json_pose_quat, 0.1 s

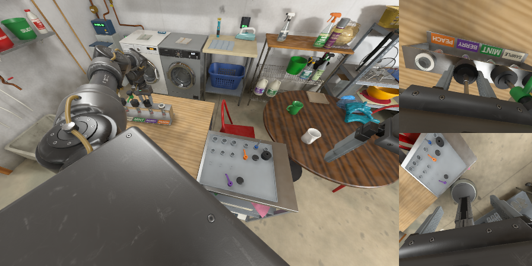R 367 -123 1359, 0 0 -100, 0 -100 0, 110. L 398 777 1005, 0 0 -100, -54 84 0, 51. Base. Head 42 53. Camera 105 50 1592, 45 40 -80, 66 -75 0
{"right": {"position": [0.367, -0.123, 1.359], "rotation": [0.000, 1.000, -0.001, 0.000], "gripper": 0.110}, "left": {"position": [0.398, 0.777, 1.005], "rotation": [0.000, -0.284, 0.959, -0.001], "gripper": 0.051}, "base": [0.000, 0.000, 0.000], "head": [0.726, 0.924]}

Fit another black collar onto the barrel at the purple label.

{"left": {"rotation": [0.000, -0.028, 1.000, -0.001], "gripper": 0.045}, "base": [0.000, 0.000, -0.001]}
